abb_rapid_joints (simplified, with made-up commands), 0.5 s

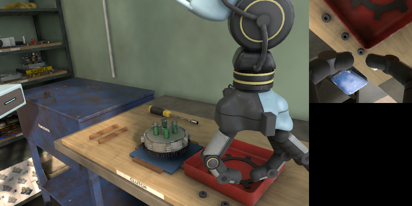R joints 19 51 7 73 -7 57 -17, 851 -213 85, -1 0 -100, 99 11 -1, 17, tips 0 -22 157, 30 123 158, 0 18 159, -30 122 159. Torso joints 497. Camera 723 -590 371, -7 94 -32, 100 5 -7
MoveAbsJ [19.1,50.8,7.0,73.0,-6.7,57.0,-17.5], v10, fine, tool0;
g_MoveTo 16.7;
Set_thumb [0.0,-22.0,157.5];
Set_index [30.3,122.6,158.3];
Set_middle [0.0,18.0,159.4];
Set_ring [-30.3,122.2,158.8];
Set_torso [497.4];

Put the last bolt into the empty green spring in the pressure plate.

MoveAbsJ [21.0,58.9,6.7,59.4,-6.9,62.0,-20.8], v150, fine, tool0;
g_MoveTo 17.1;
Set_thumb [0.0,-21.1,158.4];
Set_index [30.3,125.1,156.3];
Set_middle [0.0,19.2,160.3];
Set_ring [-30.3,124.5,156.8];
